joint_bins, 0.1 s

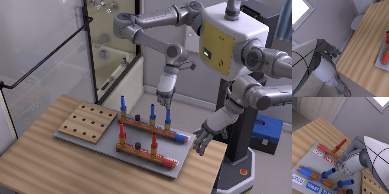R joints 91 28 -76 125 54 -80 85, 496 145 220, 0 0 -100, 82 57 0, 0, tips 18 45 134, 19 57 136, 7 49 68, -11 47 61. L joints 22 108 -12 105 -83 59 -160, 524 457 304, 0 0 -100, -100 0 0, 104, tips 9 10 133, 25 -112 135, 6 -113 135, -11 -113 131. Torso joints 700. Base. Camera 1162 1071 1230, -39 -66 -64, -86 52 0

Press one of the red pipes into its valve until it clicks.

130 124 129 115 130 132 121 1 128 128 128 128 128 128 128 127 129 128 128 129 128 128 128 128 128 128 128 255 128 128 128 128 128 128 128 128 128 128 128 128 128 128 128 128
